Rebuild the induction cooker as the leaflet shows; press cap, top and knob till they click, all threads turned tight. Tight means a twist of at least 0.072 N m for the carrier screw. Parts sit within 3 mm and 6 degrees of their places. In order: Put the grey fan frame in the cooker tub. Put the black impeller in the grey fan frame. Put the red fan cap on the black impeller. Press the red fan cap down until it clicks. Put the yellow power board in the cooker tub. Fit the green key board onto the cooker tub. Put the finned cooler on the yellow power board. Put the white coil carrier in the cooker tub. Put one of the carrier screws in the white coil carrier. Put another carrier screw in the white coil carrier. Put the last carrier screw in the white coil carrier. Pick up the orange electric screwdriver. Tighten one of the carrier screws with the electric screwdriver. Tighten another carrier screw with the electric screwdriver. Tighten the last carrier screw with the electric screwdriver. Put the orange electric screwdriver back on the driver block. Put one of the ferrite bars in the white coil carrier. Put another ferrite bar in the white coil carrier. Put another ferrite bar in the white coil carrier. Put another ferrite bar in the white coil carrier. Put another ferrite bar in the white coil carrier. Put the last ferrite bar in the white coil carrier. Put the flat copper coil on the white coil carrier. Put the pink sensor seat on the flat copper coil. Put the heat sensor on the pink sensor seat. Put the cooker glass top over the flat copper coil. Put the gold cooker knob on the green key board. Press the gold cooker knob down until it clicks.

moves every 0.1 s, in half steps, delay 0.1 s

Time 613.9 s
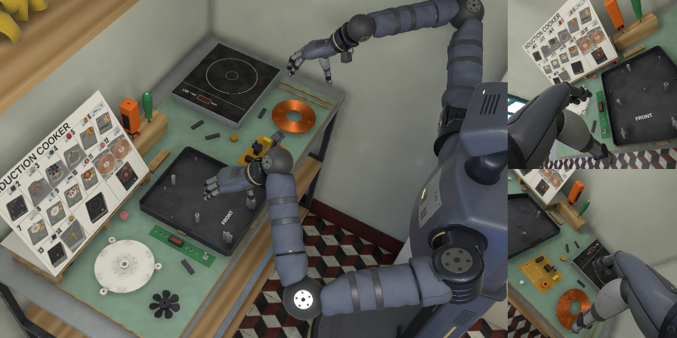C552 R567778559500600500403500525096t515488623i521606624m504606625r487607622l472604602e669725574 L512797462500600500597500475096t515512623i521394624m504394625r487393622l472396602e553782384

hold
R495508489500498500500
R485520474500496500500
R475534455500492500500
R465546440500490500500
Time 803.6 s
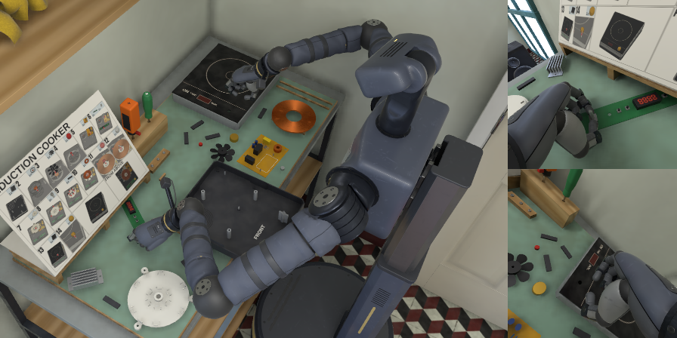C552 R518822576500600500407500537011t517528607i517566608m506544574r490540566l479539560e617767596 L450853464476591535582500557003t518466606i519442608m506455563r490458556l478458551e503787385

L508502553500472500500
L504502555500472498500e491524579
L500500554502472496500e493518578
L498500554504474496500e497516576
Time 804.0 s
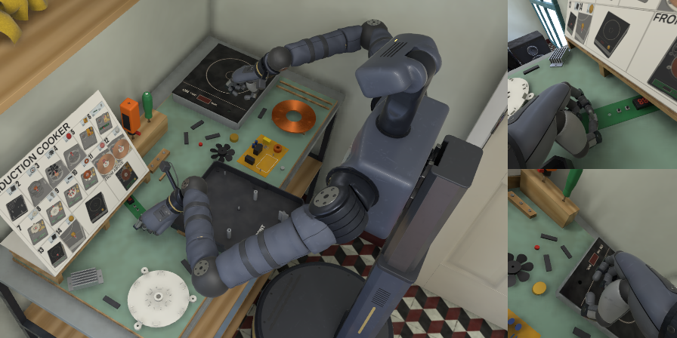C552 R518822576500600500407500537011t517528607i517566608m506544574r490540566l479539560e617767596 L451853475470591530569499572003t518466606i519442608m506455563r490458556l478458551e501794400

L498500552504474496500e501514575
L504500551507474495500e504512571
L510500552509474495500e508510569
L511500548507476495500t503485493i503515490r500499499
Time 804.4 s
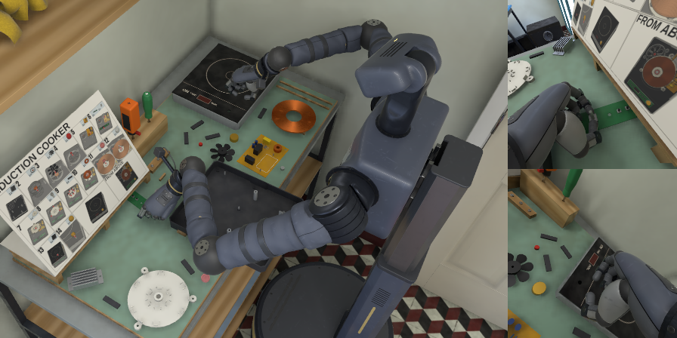C552 R518822576500600500407500537011t517528607i517566608m506544574r490540566l479539560e617767596 L452853486468590528554493584003t517466606i519442608m506455563r490458556l478458551e501797416

L505500545504478496500
L492500537504482498500
L478498532504484498500
L473498527502486498500
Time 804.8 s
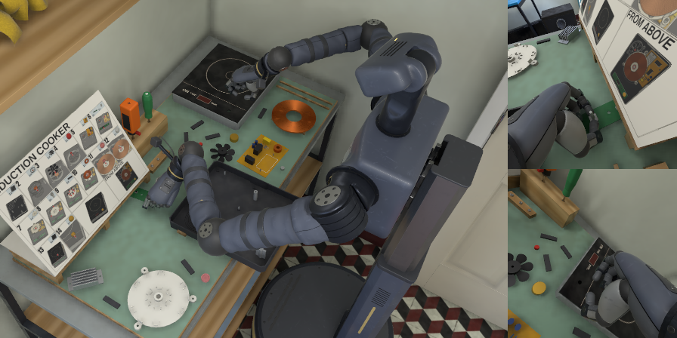C552 R518822576500600500407500537011t517528607i517566608m506544574r490540566l479539560e617767596 L451853495466590526540489591003t519467607i518442608m506455563r490457556l478458551e503798429

L477500525502486500500
L490500517502480500500
L503500508500472500500t500485491
L509500505500468500500
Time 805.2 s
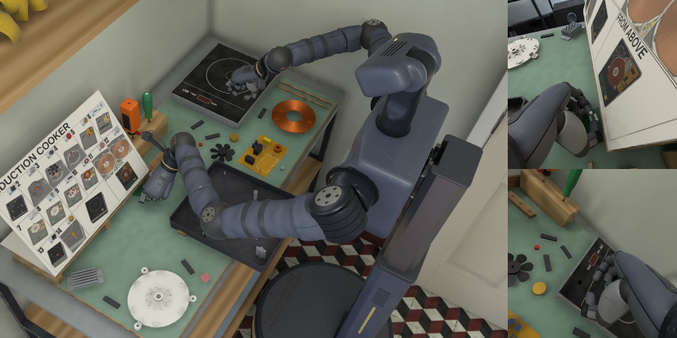C552 R518822576500600500407500537011t517528607i517566608m506544574r490540566l479539560e617767596 L447853499463590522527488595003t519467607i518442608m506455563r490457556l478458551e504796440

L509500505500466500500
L508500503500472500500
L508500501500480500500
hold
